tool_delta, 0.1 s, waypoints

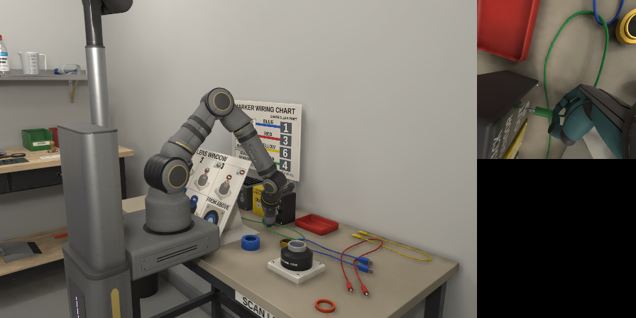R 101 497 1318, -18 37 91, 4 93 -37, 0, tips 12 32 89, 16 44 92, 6 37 53. Base. Camera 531, 0 21 98, 100 0 0

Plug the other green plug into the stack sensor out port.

R493504498500500500500t504509496i502490494m500500500 B500499500
